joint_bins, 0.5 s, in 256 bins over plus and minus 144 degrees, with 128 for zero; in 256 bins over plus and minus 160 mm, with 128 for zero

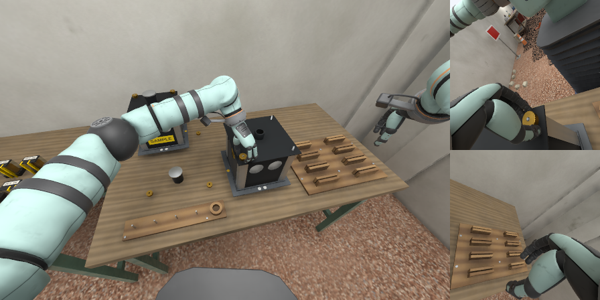R joints 84 101 -66 125 103 -98 110, 444 -381 1116, 0 0 -100, 84 -54 0, 41, tips 13 12 105, 18 66 105, 3 66 105. L joints 86 23 -64 65 148 -102 -46, 466 -46 996, 0 0 -100, 69 72 0, 21, tips 13 -21 105, 18 -55 106, 3 -53 105. Torso joints 269. Base. Head 2 42. Camera 128 0 1396, 67 3 -74, 3 -100 -1

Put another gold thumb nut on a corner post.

133 112 126 131 129 118 144 121 128 129 128 128 126 128 128 126 128 130 129 129 129 130 127 131 114 128 133 128 128 122 128 128 120 128 128 128 128 128 128 128
